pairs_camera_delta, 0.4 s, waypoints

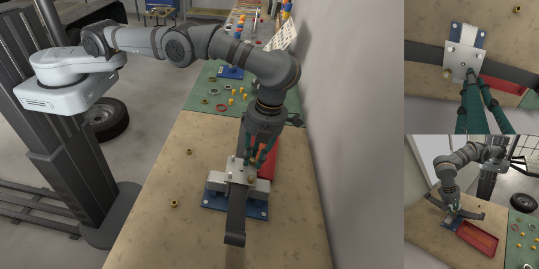R 156 81 666, -3 73 68, -70 -50 51, 28. Base. Camera 669, 2 -73 -68

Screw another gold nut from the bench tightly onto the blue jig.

position x=+0 y=-1 z=+0 rotation rx=+1.5 ry=-37.7 rz=-35.0 | base forward=+0 left=+0 turn_left=+0.0
